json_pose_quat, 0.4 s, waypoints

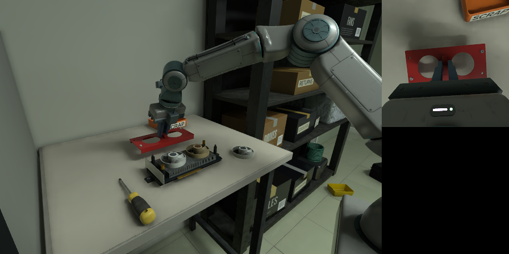R 713 106 65, 40 -11 -91, -27 -96 0, 12. Base. Camera 229 559 332, 58 -74 -35, -78 -62 0
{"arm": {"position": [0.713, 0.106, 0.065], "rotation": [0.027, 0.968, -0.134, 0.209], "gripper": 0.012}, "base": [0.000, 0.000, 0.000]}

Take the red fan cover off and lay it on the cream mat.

{"arm": {"position": [0.712, 0.105, 0.033], "rotation": [0.027, 0.968, -0.134, 0.210], "gripper": 0.006}}
